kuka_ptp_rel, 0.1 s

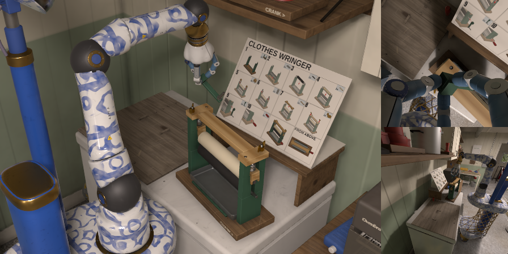R joints -87 24 -96 90 37 79 75, 488 149 399, 25 18 -95, 12 -98 -16, 17, tips 0 -13 145, 17 10 145, -15 7 145. Torso joints 574. Base. Camera -436 -832 1121, 55 62 -56, 74 -67 -1

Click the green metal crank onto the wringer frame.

PTP_REL {A1 0.55, A2 -2.79, A3 -1.89, A4 1.17, A5 -1.14, A6 -0.20, A7 -2.77}
GRIP(1.9)
SET_thumb({thumb_x 0.0, thumb_y 0.9, thumb_z 0.5})
